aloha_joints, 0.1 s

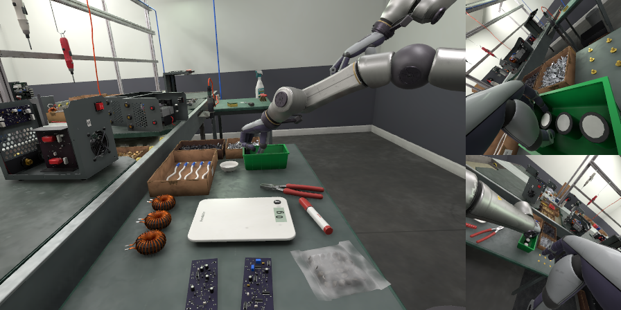R joints -34 28 109 -59 28 59, 532 0 265, 0 0 -100, 95 31 0, 106, tips 16 -12 136, 28 115 137, 5 116 138, -18 116 134. L joints -4 76 43 -36 19 1, 822 186 38, 20 14 -97, -92 35 -14, 14, tips 17 -27 137, 25 -78 138, 6 -37 99, -11 -30 88. Camera 394 938 339, 53 -79 -32, -84 -54 -6
[-0.069, 1.321, 0.747, -0.628, 0.328, 0.020, 0.13, 0.017, -0.027, 0.137, 0.025, -0.078, 0.138, 0.006, -0.037, 0.099, -0.011, -0.030, 0.088, -0.585, 0.495, 1.905, -1.030, 0.481, 1.031, 1.00, 0.016, -0.012, 0.136, 0.028, 0.115, 0.137, 0.005, 0.116, 0.138, -0.018, 0.116, 0.134]

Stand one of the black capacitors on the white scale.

[-0.068, 1.326, 0.738, -0.621, 0.330, 0.012, 0.09, 0.017, -0.028, 0.137, 0.025, -0.075, 0.138, 0.005, -0.037, 0.099, -0.011, -0.030, 0.088, -0.585, 0.495, 1.905, -1.029, 0.482, 1.031, 1.00, 0.016, -0.012, 0.136, 0.028, 0.115, 0.137, 0.006, 0.116, 0.138, -0.018, 0.116, 0.134]
